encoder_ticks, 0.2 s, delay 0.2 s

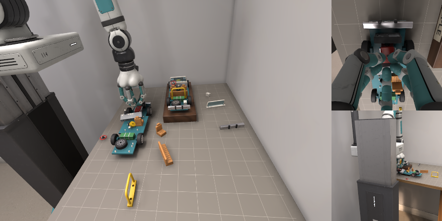R joints -3 37 135 -2 8 65, 402 20 83, 0 -1 -100, 50 -87 1, 15, tips 0 -17 146, 16 -5 146, 8 11 146, -9 12 146, -16 -5 146. Torso joints 806. Base. Camera 571 -560 406, -6 84 -55, 99 0 -11
2009,2473,3578,2028,2139,2788,15,0,-17,146,16,-5,146,8,11,146,-9,12,146,-16,-5,146,806,0,0,2048

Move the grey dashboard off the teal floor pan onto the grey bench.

2013,2463,3603,2055,2100,2829,18,0,-16,146,16,-6,146,10,14,146,-10,14,146,-16,-5,147,806,0,0,2048
